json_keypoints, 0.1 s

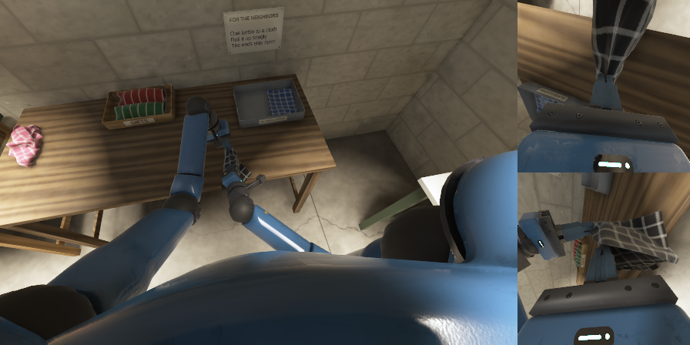R 485 16 171, 89 8 -45, -38 -42 -82, 3. L 603 17 161, 0 -28 -96, 0 96 -28, 2. Base. Camera 94 -13 836, 47 -9 -88, -19 -98 0
{"right": {"points": [378.7, 6.3, 225.7, 489.5, 20.7, 180.5, 480.8, 11.1, 161.7]}, "left": {"points": [603.8, 50.8, 275.5, 603.5, 27.3, 157.3, 603.5, 6.0, 163.7]}, "base": [0.0, 0.0, 0.000]}

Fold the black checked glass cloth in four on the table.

{"right": {"points": [378.2, -13.3, 242.1, 489.3, -3.1, 196.6, 480.7, -9.4, 178.9]}, "left": {"points": [604.5, 21.3, 293.5, 604.7, 5.0, 174.2, 604.7, -14.5, 178.5]}, "base": [-0.1, 0.2, 0.000]}
